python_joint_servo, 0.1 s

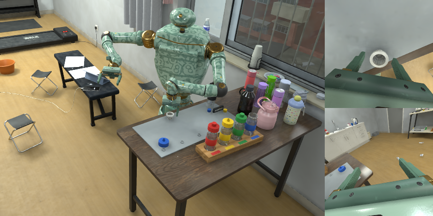R joints 71 83 -76 129 12 -36 -88, 558 -311 976, 92 25 -30, 26 -97 -1, 110. L joints 74 25 -78 104 105 -117 131, 458 78 798, 1 0 -100, 28 -96 0, 76. Torso joints 246. Base. Camera 1961 555 1840, -79 -28 -54, -37 93 6
right.servo_j([1.235, 1.457, -1.320, 2.258, 0.208, -0.633, -1.540])
right.gripper.move(0.110)
left.servo_j([1.298, 0.441, -1.369, 1.820, 1.825, -2.043, 2.279])
left.gripper.move(0.076)
torso.move(0.246)
base.move(0.000, 0.000, 0.000)

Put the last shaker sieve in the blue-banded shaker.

left.servo_j([1.299, 0.441, -1.368, 1.819, 1.827, -2.043, 2.277])
left.gripper.move(0.036)
